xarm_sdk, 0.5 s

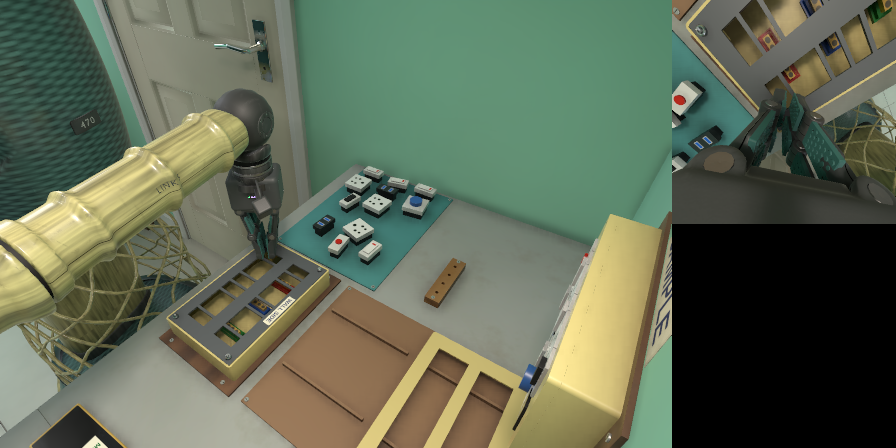R 592 -42 839, 1 -2 -100, -92 -39 0, 8. Camera 924 -485 1321, -31 70 -64, 93 37 -4
arm.set_servo_cartesian([591.9, -42.2, 838.7, 179.9, -1.5, -67.3])
arm.set_gripper_position(58)

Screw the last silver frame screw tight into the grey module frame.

arm.set_servo_cartesian([601.0, -32.6, 841.3, 179.9, -1.5, -21.6])
arm.set_gripper_position(172)
